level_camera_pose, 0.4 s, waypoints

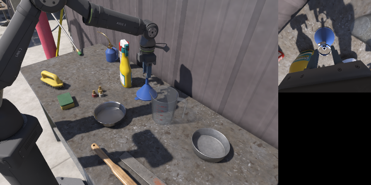R 38 509 805, 0 100 0, 33 0 -95, 41. Camera 650, 0 62 78, 100 0 0
R510627451500600500533500405041

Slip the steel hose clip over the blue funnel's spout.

R509639451500600500533500406031
